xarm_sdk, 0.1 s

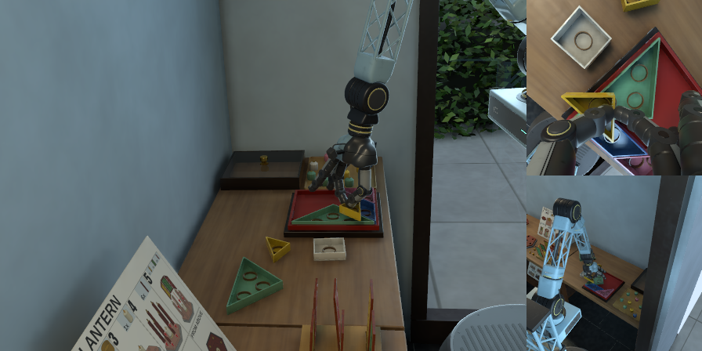R 592 84 892, 18 1 -98, 59 -80 10, 0, tips 0 -12 175, 30 102 174, 0 8 178, -30 95 176. Base. Camera 762 1536 1551, 3 -93 -37, -100 0 -6
arm.set_servo_cartesian([592.1, 84.0, 892.1, 174.1, -8.9, 37.6])
arm.set_gripper_position(0)
arm.move_thumb(0.0, -11.8, 175.1)
arm.move_index(30.3, 101.8, 174.1)
arm.move_middle(0.0, 8.0, 177.8)
arm.move_ring(-30.3, 94.8, 176.0)
base.move(0.0, 0.0, 0.0)

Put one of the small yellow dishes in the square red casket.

arm.set_servo_cartesian([594.9, 29.2, 892.9, 174.1, -8.8, 37.5])
arm.move_thumb(0.0, 6.3, 166.2)
arm.move_index(30.3, 107.8, 169.9)
arm.move_middle(0.0, -22.5, 160.1)
arm.move_ring(-30.3, 94.7, 176.1)
base.move(0.1, 0.0, 0.0)
